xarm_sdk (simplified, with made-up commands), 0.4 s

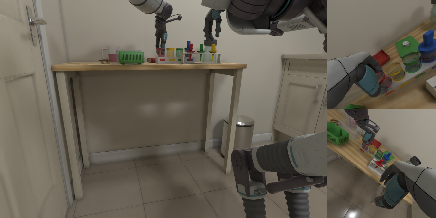R 513 142 994, -12 -2 -99, 98 16 -12, 52, tips 22 22 153, 30 95 155, 6 94 155. L 746 384 915, 3 0 -100, -100 -7 -3, 31, tips 23 -31 154, 30 -82 155, 6 -82 154. Camera -477 578 887, 95 -16 -28, -17 -99 0
right.set_servo_cartesian([513.4, 141.8, 994.2, -173.0, 0.3, 99.0])
right.set_gripper_position(372)
right.move_thumb(21.6, 21.6, 153.2)
right.move_index(30.4, 94.6, 154.8)
right.move_middle(6.2, 93.6, 154.7)
left.set_servo_cartesian([746.3, 383.8, 915.2, -178.3, -0.2, -86.1])
left.set_gripper_position(220)
left.move_thumb(22.9, -30.5, 153.7)
left.move_index(30.2, -81.8, 155.1)
left.move_middle(5.9, -81.5, 154.2)

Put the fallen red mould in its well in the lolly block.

right.set_servo_cartesian([513.6, 141.9, 994.2, -173.0, 0.2, 99.0])
right.set_gripper_position(374)
right.move_thumb(21.8, 21.4, 153.2)
right.move_middle(6.3, 93.7, 154.7)
left.set_servo_cartesian([746.7, 383.8, 914.9, -178.3, -0.1, -86.1])
left.set_gripper_position(364)
left.move_thumb(21.6, -21.1, 153.1)
left.move_index(30.2, -93.7, 154.5)
left.move_middle(5.9, -93.2, 154.2)
